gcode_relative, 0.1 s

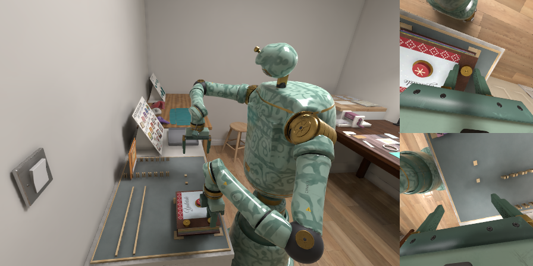R 387 -113 953, 1 0 -100, 100 -1 1, 110. L 366 241 869, 0 1 -100, -11 99 1, 34. Base. Camera 504 763 1462, -13 -90 -42, -99 13 5

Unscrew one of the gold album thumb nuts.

T2 G91 G1 X0.2 Y-0.3 Z-0.3 A0.0 B0.0 C-12.5 S34.1
